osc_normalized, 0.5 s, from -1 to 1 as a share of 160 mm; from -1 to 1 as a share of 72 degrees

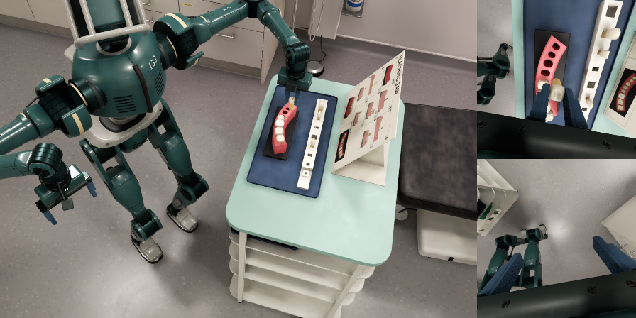R 297 -358 1113, 0 0 -100, 0 -100 0, 110. L 365 452 988, 1 1 -100, 91 40 1, 22. Base. Camera 1002 -448 2122, -41 41 -81, 69 72 1

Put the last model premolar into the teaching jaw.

[0.000, 0.000, 0.000, 0.000, 0.000, 0.000, -1.00, -0.103, -0.077, -0.187, 0.000, 0.000, -0.016, 0.99, 0.000, 0.000, 0.000]
